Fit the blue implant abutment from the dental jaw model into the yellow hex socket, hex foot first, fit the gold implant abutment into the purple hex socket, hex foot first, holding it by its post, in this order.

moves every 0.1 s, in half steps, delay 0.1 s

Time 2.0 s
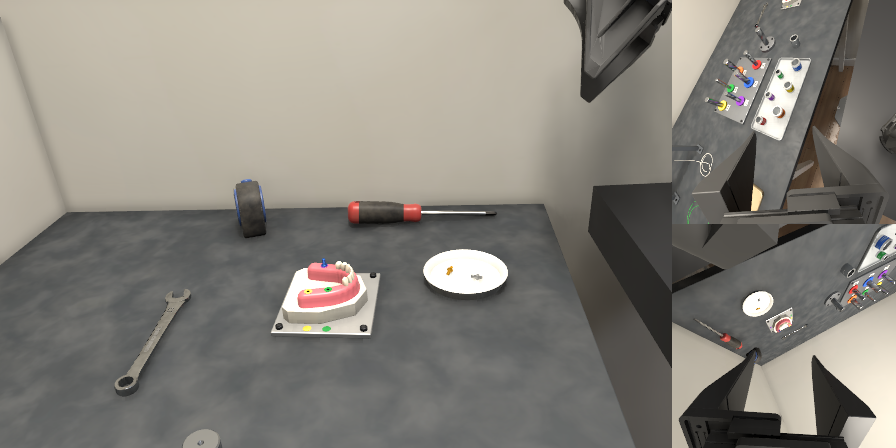C528 R556545386429568483470449419075 L539545216448566554585534541075

hold
R487506498504498498500
R466518496508494498500
R440530494513490495500
R418538493519488494500
R405540489521486493500
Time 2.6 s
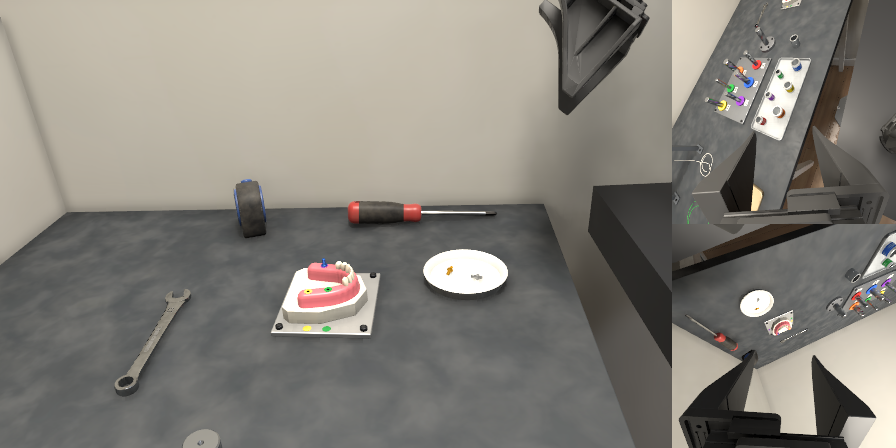C528 R549549385432571483473455415075 L539545216448566554585534541075

R399542487521486493500
R398544485521484493500
R398548485523484492460
R398548485525484491460
R401548486526482493460
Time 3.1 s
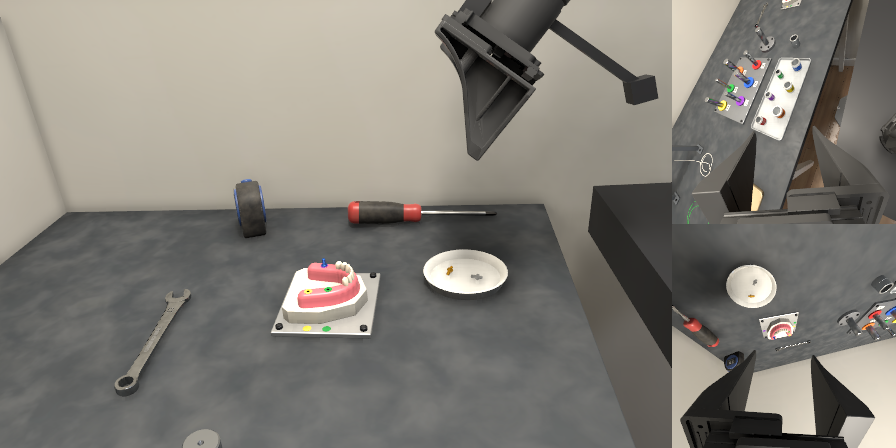C528 R526559382438578489483473405062 L539545216448566554585534541075

R401548486524482494462
R401550486523482492500
R403548485523484492500
R408544487521484493500
R422538491517488493500
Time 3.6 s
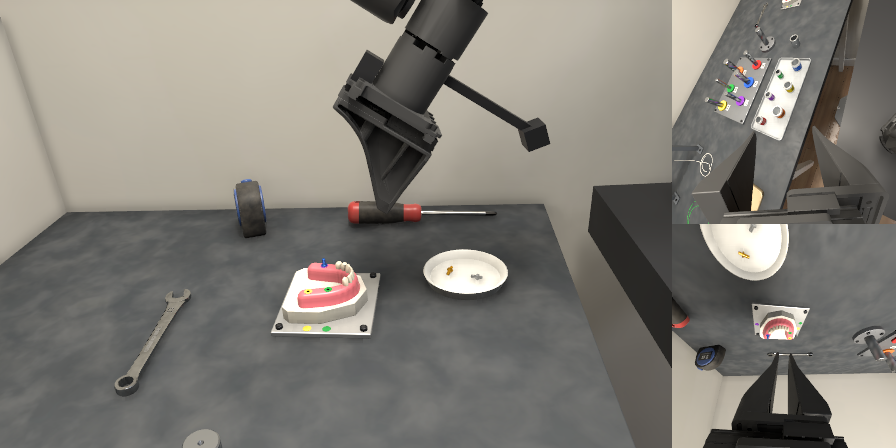C528 R503570379444583496496492400013 L539545216448566554585534541075

R439530493513490495500
R461520496510494497500
hold
hold
R497500499
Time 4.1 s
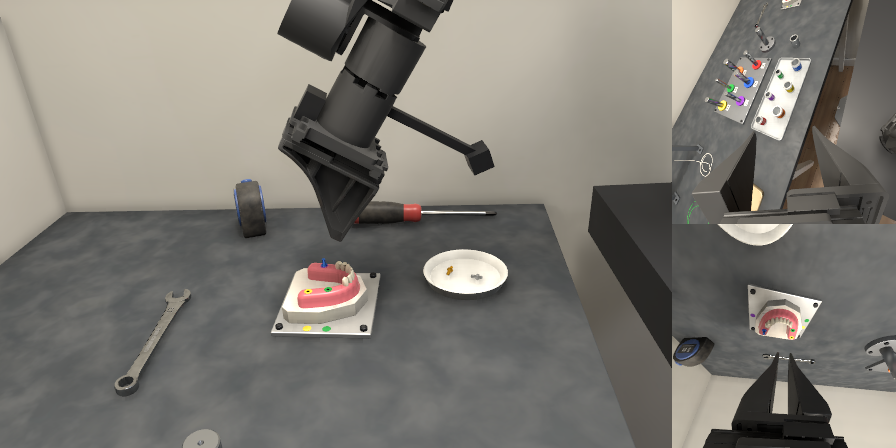C528 R493575378447585499501500400013 L539545216448566554585534541075

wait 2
R488512520501510502500
R478526539502520504500
R473534547503526505500
R476536543504526507500
R484534525503520505500
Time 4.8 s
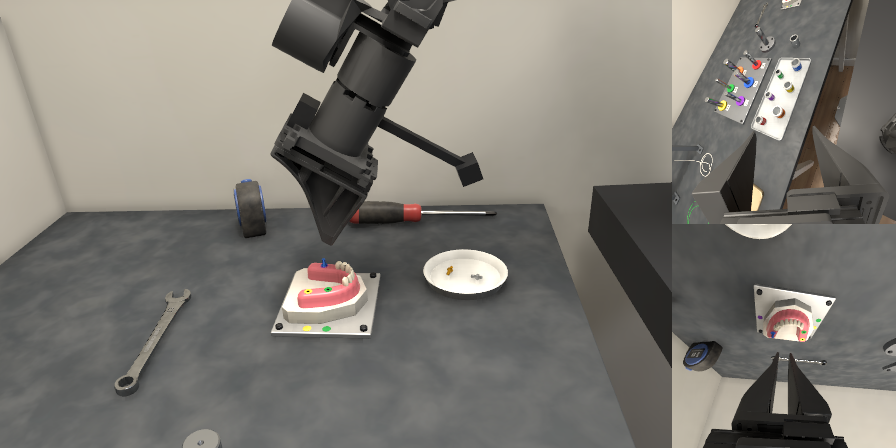C528 R490579383446584506491501400013 L539545216448566554585534541075

R491528509502512504500
R497518504
hold
R500504500500502500500
R500502500
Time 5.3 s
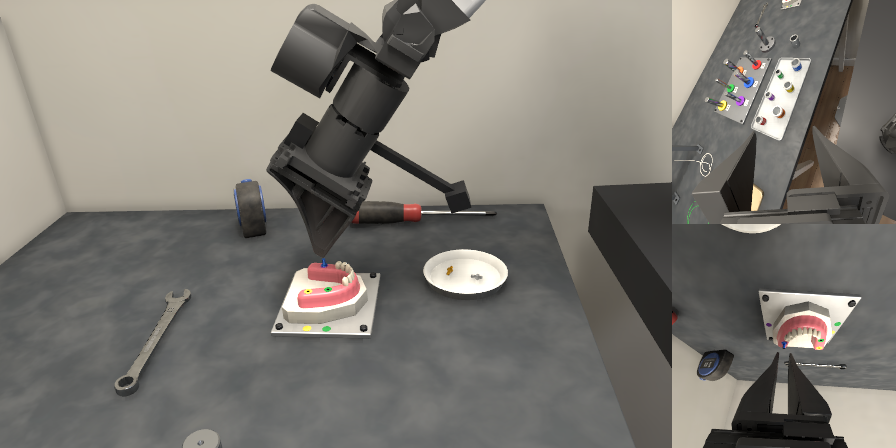C528 R488584386444582512482502402013 L539545216448566554585534541075

hold
hold
R497508504
R497514506501502502500
R496516502
R497512499
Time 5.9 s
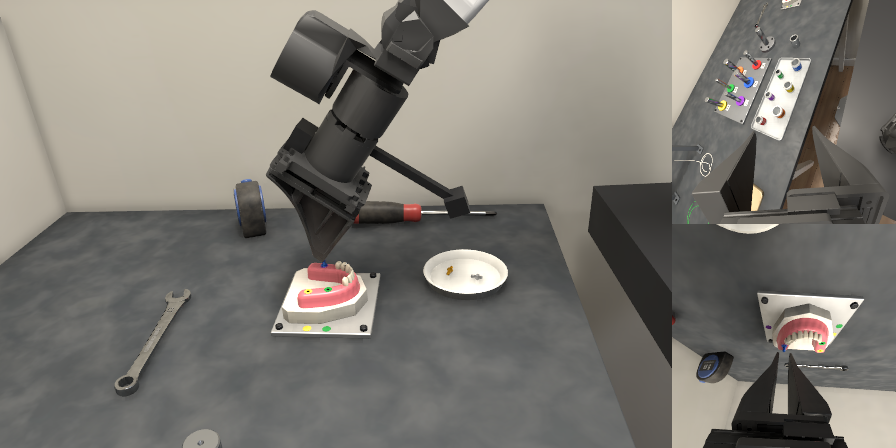C528 R488586387444582513481502402013 L539545216448566554585534541075

R498508501500500500500
hold
hold
hold
R500502500500500500487
hold
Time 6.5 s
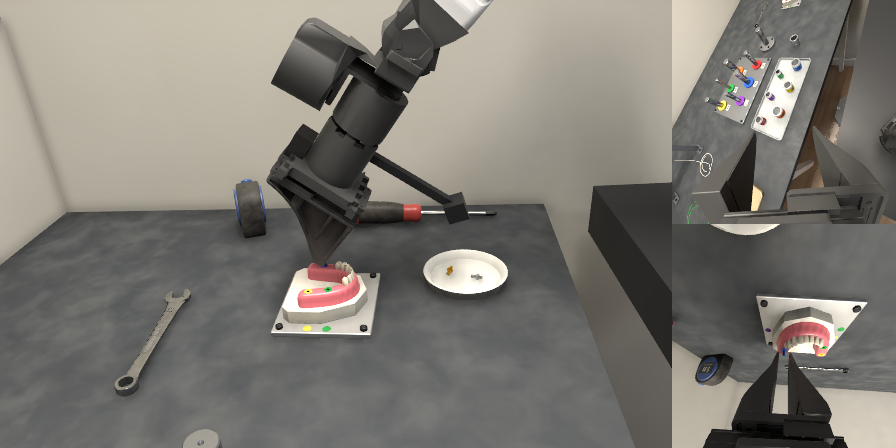C528 R487587387444582512481502402013 L539545216448566554585534541075

hold
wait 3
R499494498
R499488498
R498482496498496501500
R497478490498492501500
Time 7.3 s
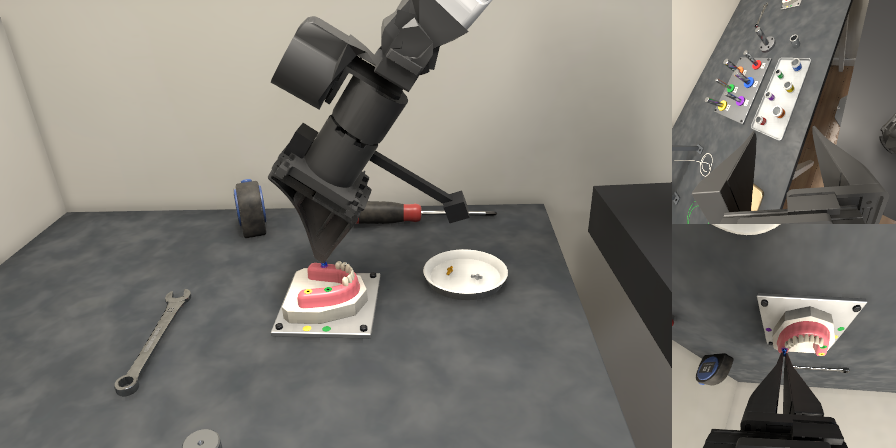C528 R487587386444582513481502402003 L539545216448566554585534541075

R494482476500482500500
R492488465502472499500
R489494456500466500500
R487498452500464500500
R488502457499468498500
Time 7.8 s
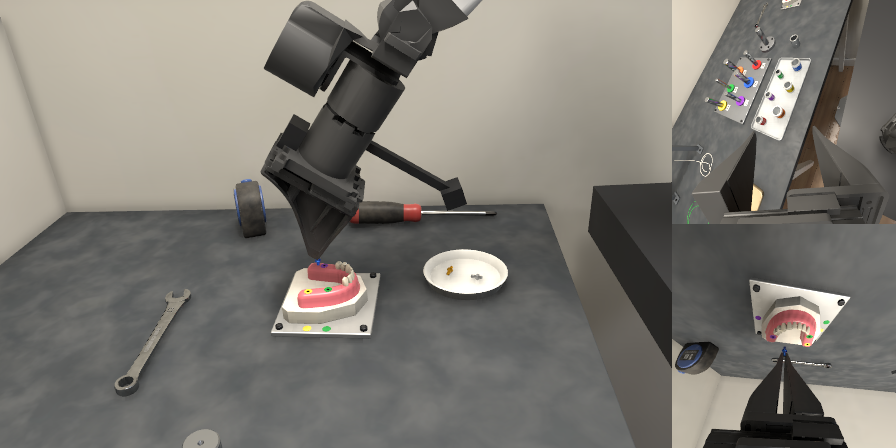C528 R486583381443582503497502400003 L539545216448566554585534541075

R490504465499472498500
R494510476500480500500
R498514488
R498510496500496500500
hold
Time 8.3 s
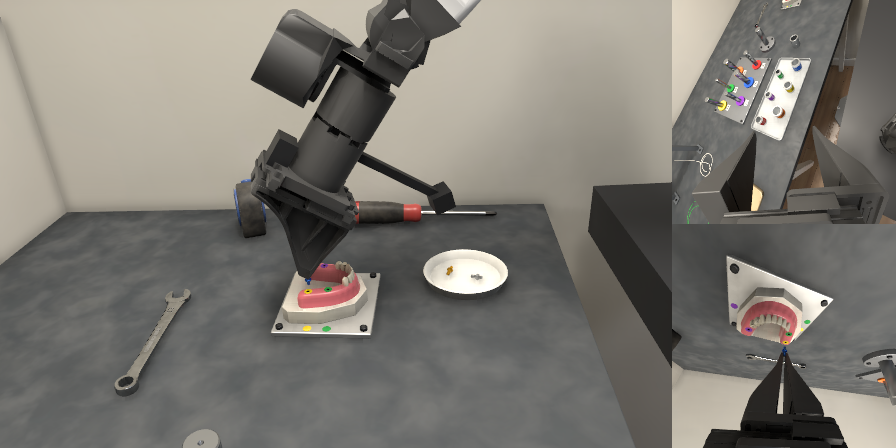C528 R484585374443582492516502401003 L539545216448566554585534541075

hold
hold
R499504498
R497506499500500500500
hold
hold
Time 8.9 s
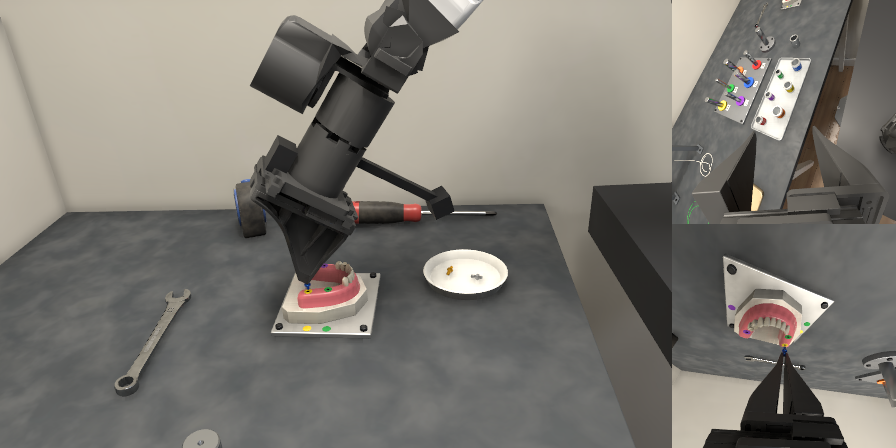C528 R484586373444582492516502401003 L539545216448566554585534541075

hold
R500502500
R498504501
R497506499
R496504500
hold
R495502498
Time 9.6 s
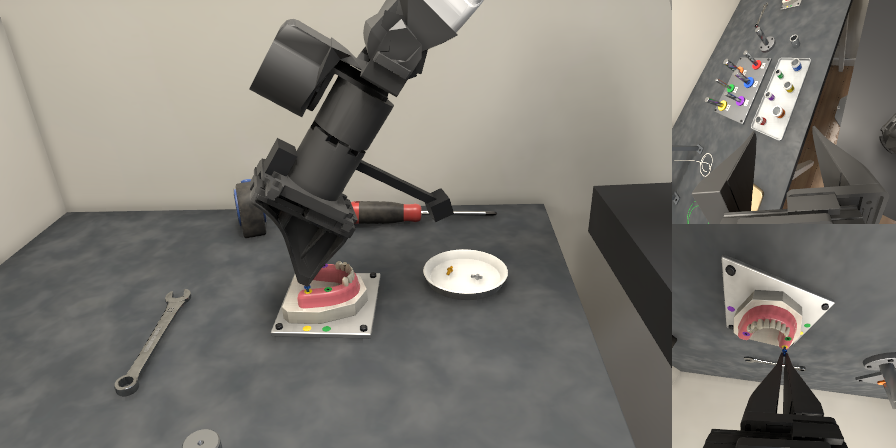C528 R483586374444582492516502401003 L539545216448566554585534541075

R495500498
R496498500499500503500
R498500501
R500500500
R499502498
R497504499
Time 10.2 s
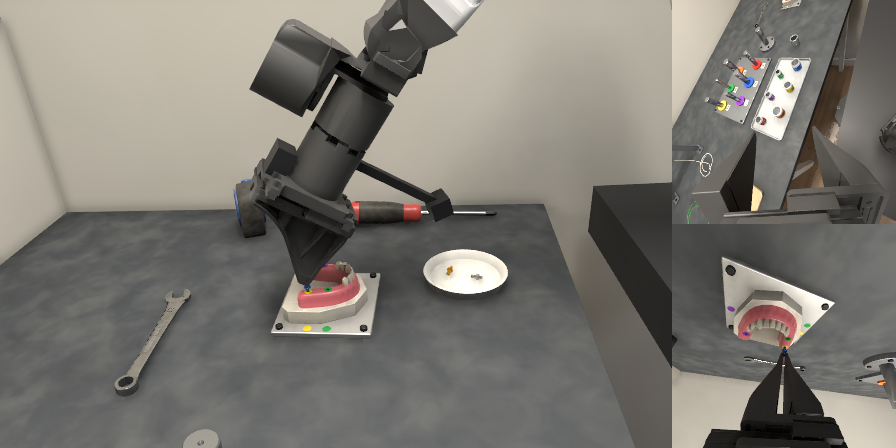C528 R483586374444582492516502401003 L539545216448566554585534541075

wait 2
R503500496
R507498496500500500500
R505500502
R503502505
R498504501
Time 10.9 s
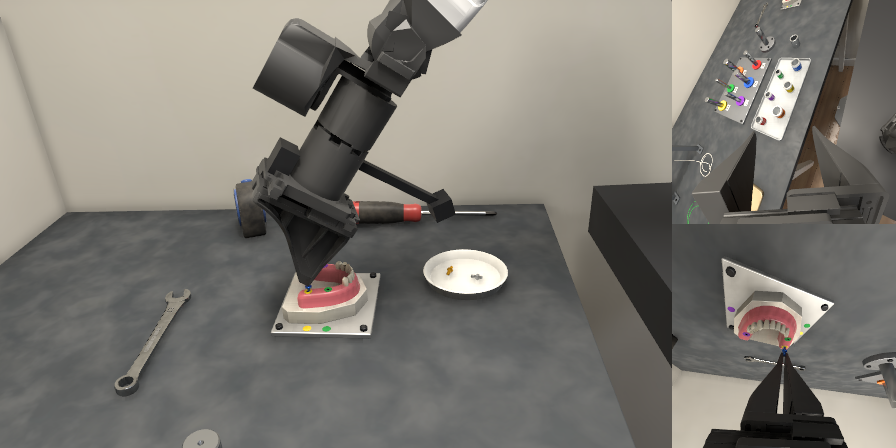C528 R484586374443582492516502401003 L539545216448566554585534541075

R495504498
R494502497
R495502496
R497500499
R498500501499500503500
hold
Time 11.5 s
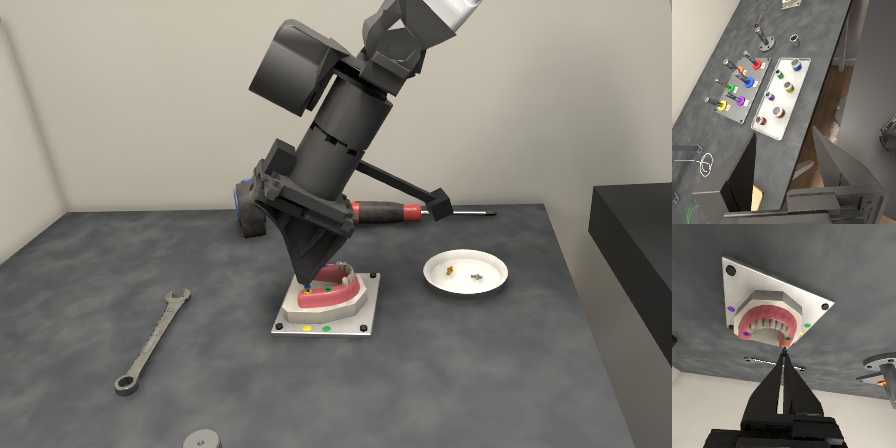C528 R483586373444583492516502401003 L539545216448566554585534541075

R498500501
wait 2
R499496498
R498492496
R499492498
hold
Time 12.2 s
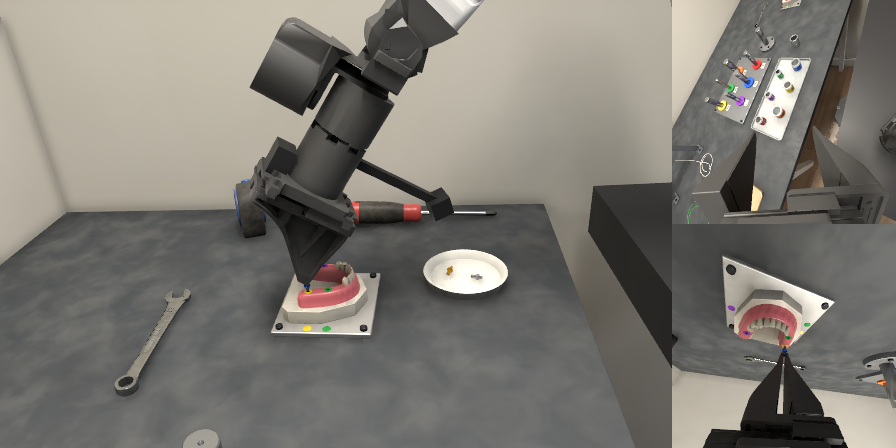C528 R483586373443582492516502401003 L539545216448566554585534541075

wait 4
R501500497
hold
hold
hold
R500504500
R500508500
hold
R497504499
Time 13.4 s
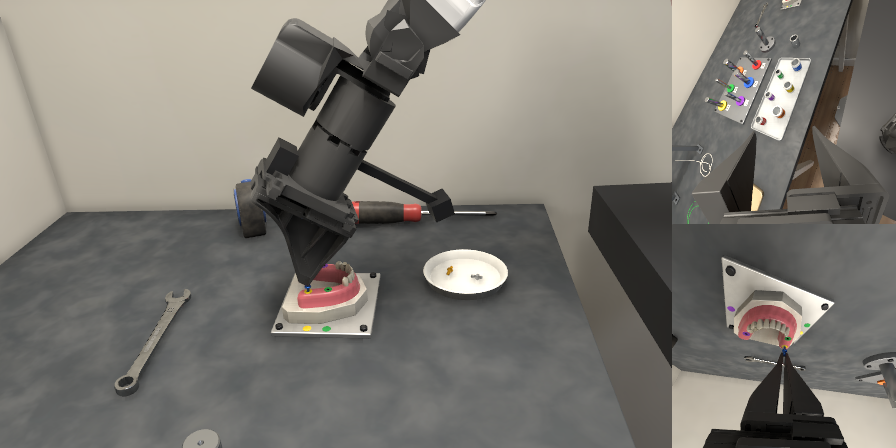C528 R484586373443582492516502401003 L539545216448566554585534541075

hold
R497502499
R497498499
hold
R499498498
R502500499
hold
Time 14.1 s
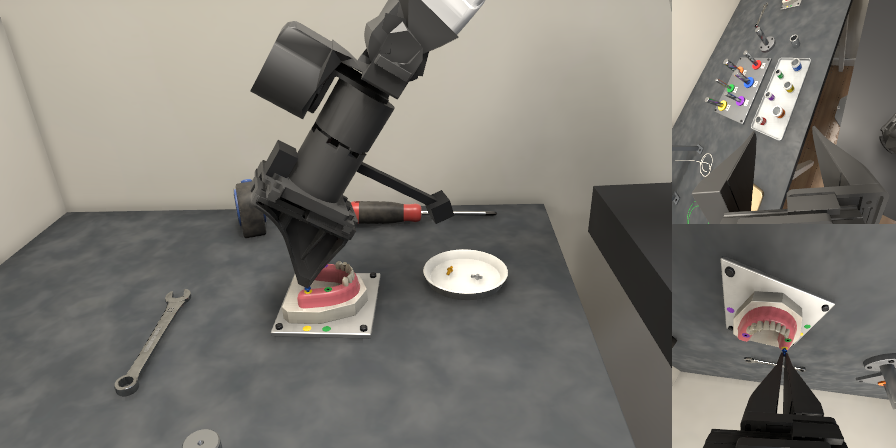C528 R484587373443582492516502401003 L539545216448566554585534541075

R499502498
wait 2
R499504498
R498506496
R499506498
R499506498
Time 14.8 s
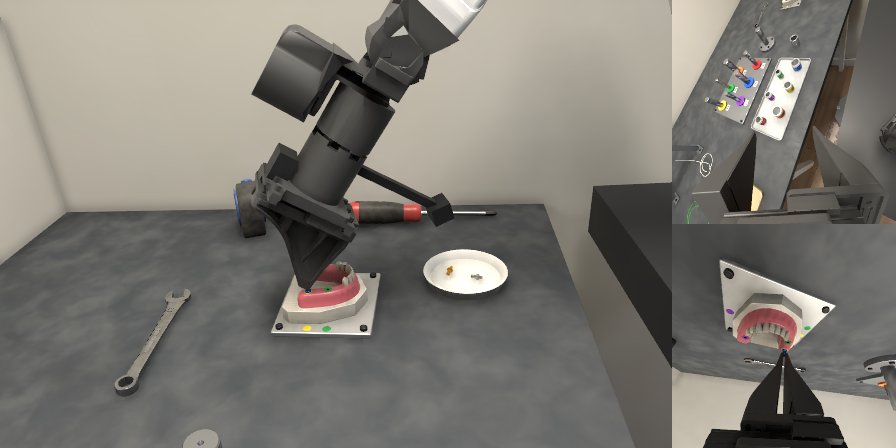C528 R484588373443582492516502401003 L539545216448566554585534541075

R500508500
hold
R499508498
hold
hold
R499502498500500500510
R497498499
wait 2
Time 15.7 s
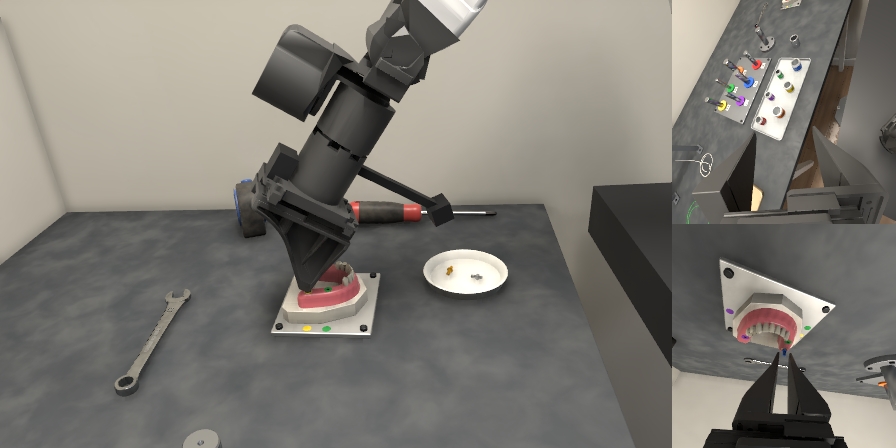C528 R483587373443582492516502401013 L539545216448566554585534541075

R499502498
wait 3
R500486500
R504468503499500498500
R525456509500506491500
R551458518499512482500
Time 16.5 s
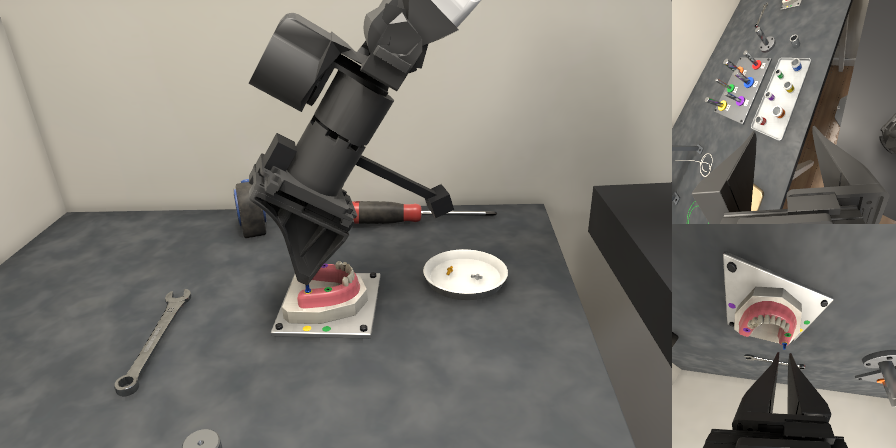C528 R484584374444582492516502401013 L539545216448566554585534541075

R581474526500518475500
R600490532501518472500
R610502533502518471500
R612506534502518471500
R611508535501520472500
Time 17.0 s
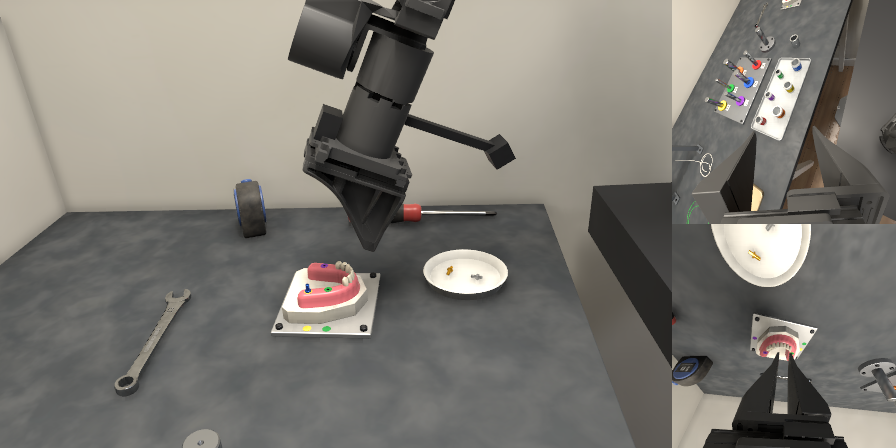C528 R504580380461592499503501400013 L539545216448566554585534541075

R608508534501520472500
R591508528501516477500
R572506522501512481500
R541504512
R519502506
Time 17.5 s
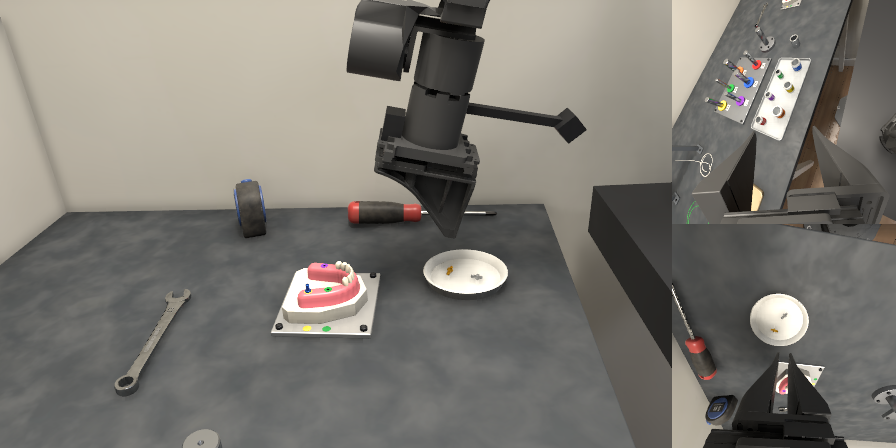C528 R525582387479598504491502400013 L539545216448566554585534541075

hold
hold
hold
R497504499501486497500
R495510498502470495500
R494512501501460493500
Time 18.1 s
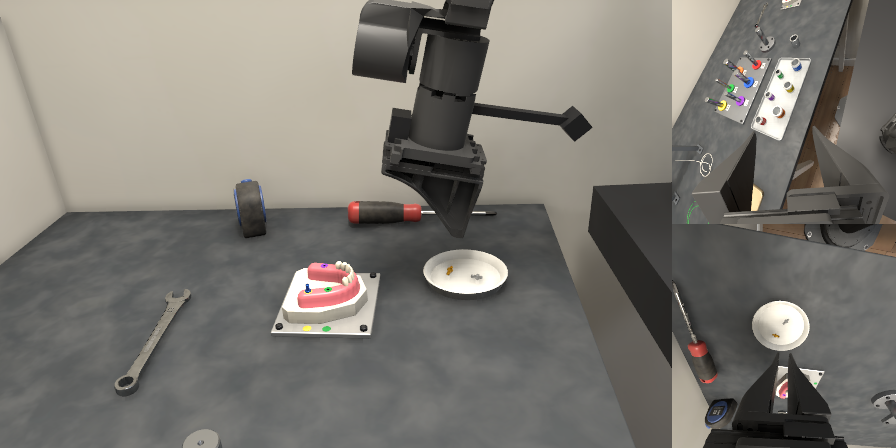C528 R526582387480598503496502400013 L539545216448566554585534541075

R495512503501460493500
R495512503502460495500
R496512502503460494500
R496512502503460494500
R495512503502460495500
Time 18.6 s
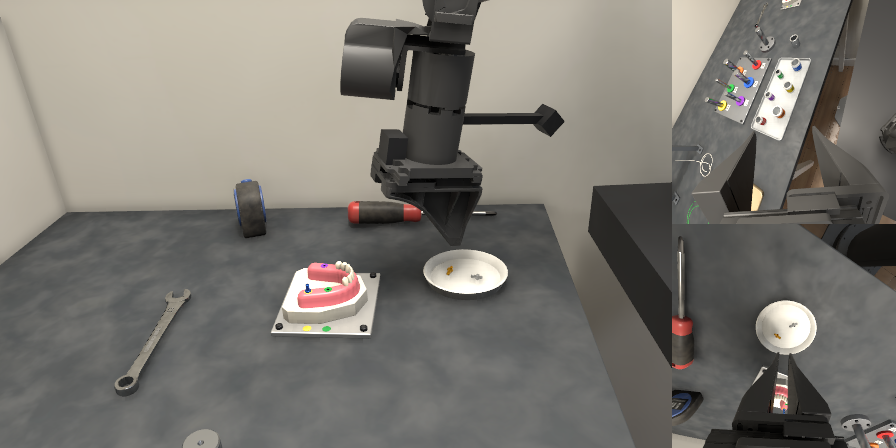C528 R525585387485599499528503404013 L539545216448566554585534541075

R495512503502460495500
R497510504503462494500
R497512504503462494500
R497512504503460494500
R497512504503460494500
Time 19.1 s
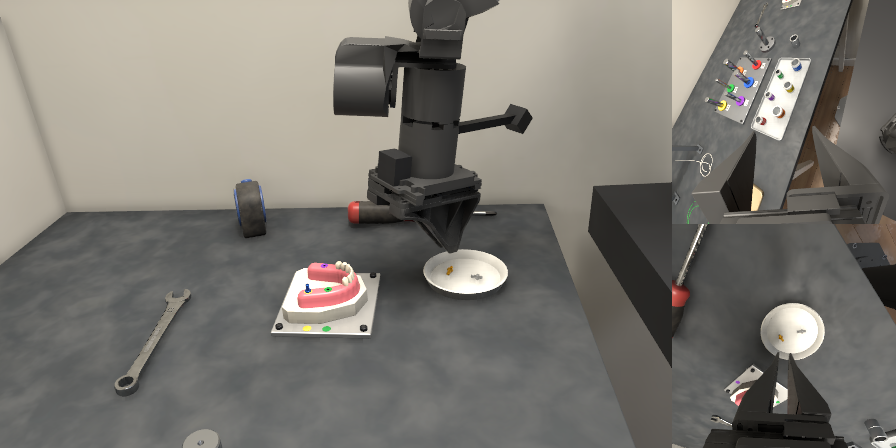C528 R524588388490600498556503417013 L539545216448566554585534541075

R497512504503460494500
R499514503503460494500
R501514502503460494500
R501514502502460492500
R501514502503464494500
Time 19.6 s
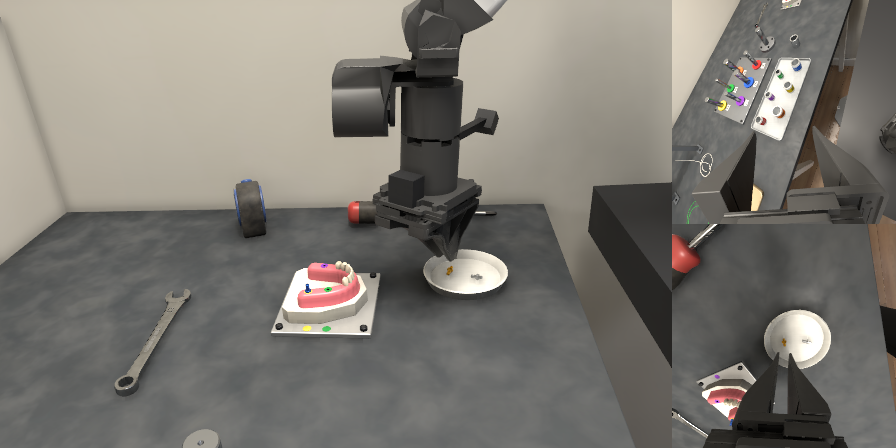C528 R523591389496600498580502440013 L539545216448566554585534541075

R498516501503474496500
R498518501502484499500
R498514501
hold
hold
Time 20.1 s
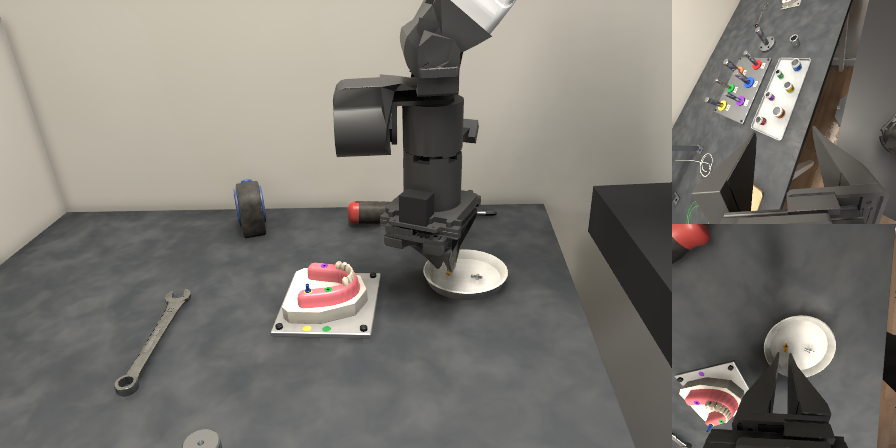C528 R523594389499600499588500453013 L539545216448566554585534541075

R500502500
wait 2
R501506502499498498500
R502512504
R501512502499496498500
R500510500500496500500
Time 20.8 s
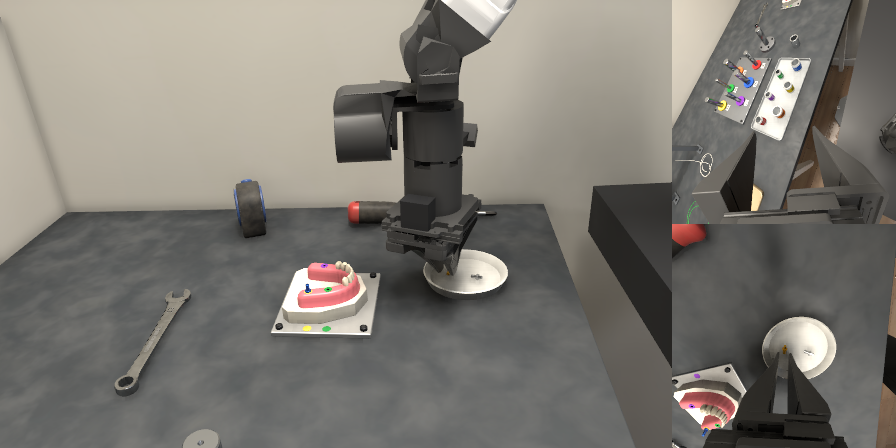C528 R524596389500600498589499453013 L539545216448566554585534541075

hold
hold
hold
R499502498500500500497
hold
R500500500500500500497
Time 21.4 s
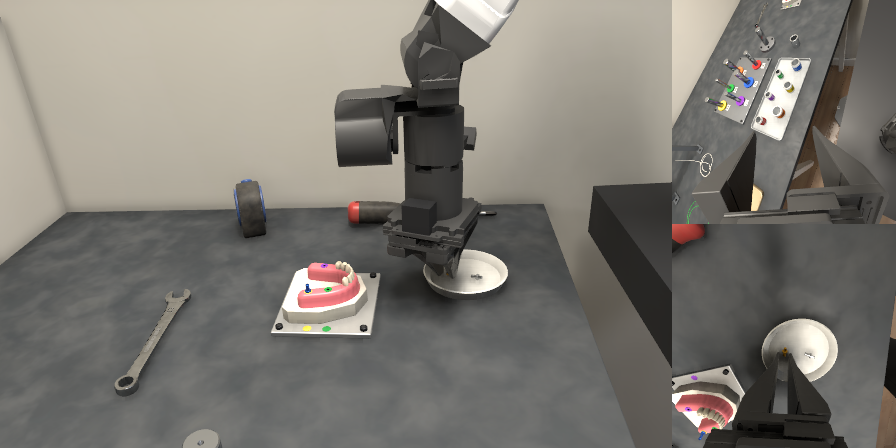C528 R523597389500600498589499455009 L539545216448566554585534541075

hold
hold
hold
R500486500
R498470501501502502500
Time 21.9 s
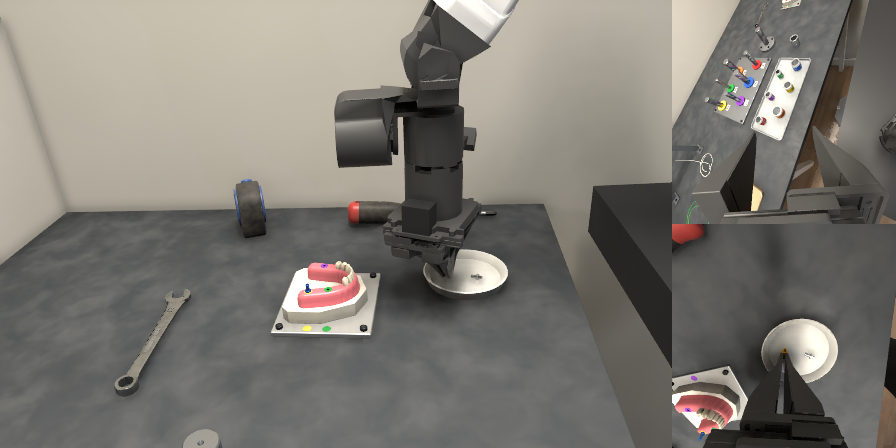C528 R524596389500600498589499455004 L539545216448566554585534541075

R499452503501512506500
R499442503501524511500
R492438502501532515500
R481442499501536518500
R465454494499538519500
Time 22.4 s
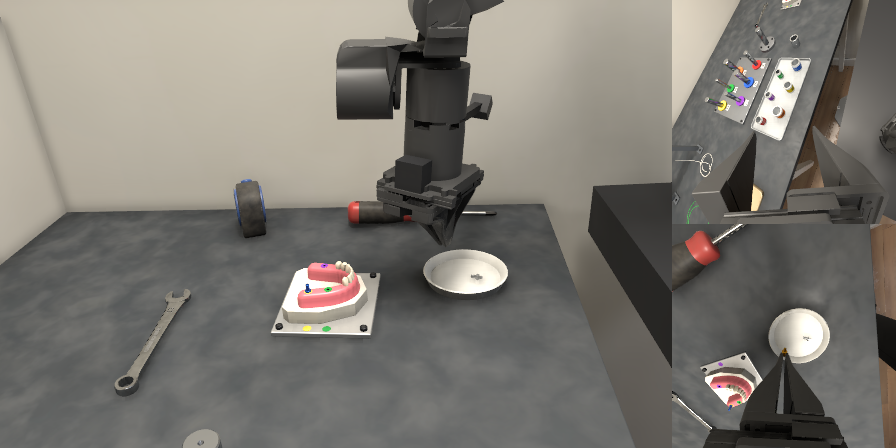C528 R522585389492600500581506442004 L539545216448566554585534541075

R450468493499538519500
R441482492499538519500
R436492492497536520500
R434498493494536519500
R434500493493536520500
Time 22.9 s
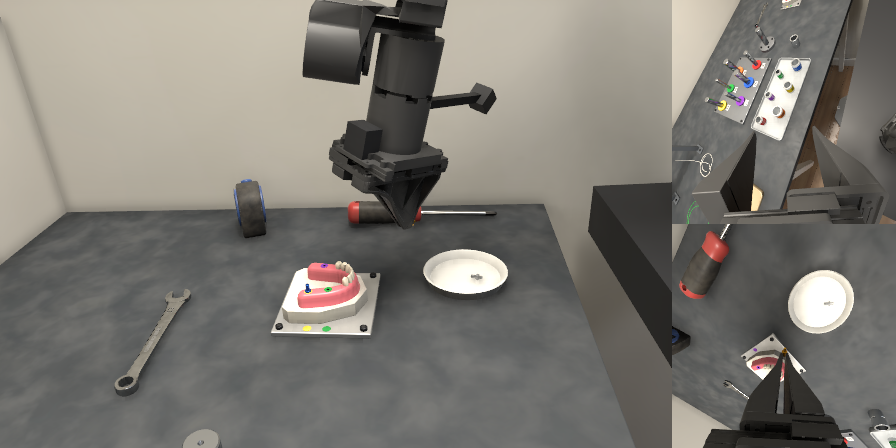C528 R510579388477597502558516420004 L539545216448566554585534541075

R434500493493536520500
R435500495493536520500
R435500495491536521500
R434502493489536522500
R434502493489536522500
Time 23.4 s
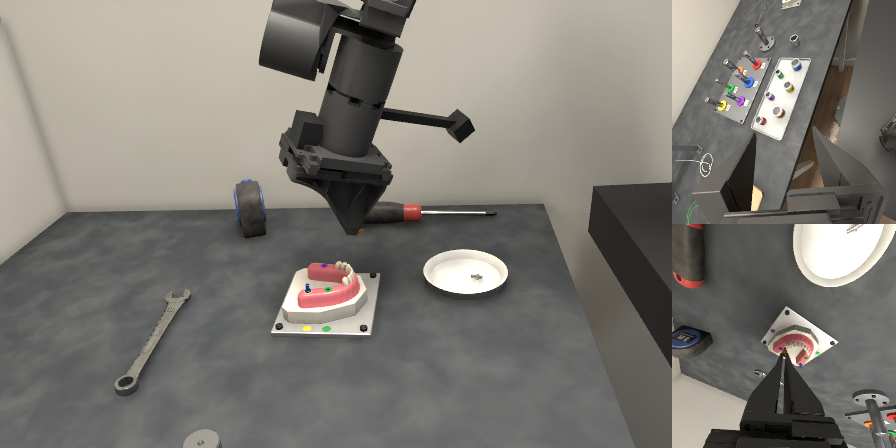C528 R495579386462593505530517406004 L539545216448566554585534541075

R435504495488536520500
R435506495487534521500
R436510492485534522500
R439516493485532522500
R445526496486532519500
